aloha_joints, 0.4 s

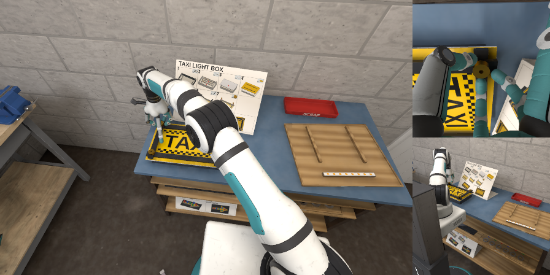R joints -42 64 47 0 69 96, 599 494 87, 0 1 -100, 59 -81 0, 31, tips 0 -23 146, 111 -36 131, 14 19 146, -14 19 146, -113 -36 129. Torso joints 718. Base. Head 8 53. Camera 16 200 796, 59 8 -80, 14 -99 0
[-0.740, 1.114, 0.816, 0.003, 1.202, 1.684, 0.20, 0.000, -0.023, 0.146, 0.111, -0.036, 0.131, 0.014, 0.019, 0.146, -0.014, 0.019, 0.146, -0.113, -0.036, 0.129, 0.718, 0.000, 0.000, 0.000, 0.140, 0.926]

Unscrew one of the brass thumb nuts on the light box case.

[-0.740, 1.112, 0.818, 0.004, 1.200, 2.547, 0.20, 0.000, -0.023, 0.146, 0.113, -0.037, 0.129, 0.014, 0.019, 0.146, -0.014, 0.018, 0.146, -0.112, -0.036, 0.130, 0.718, 0.000, 0.000, 0.000, 0.138, 0.926]
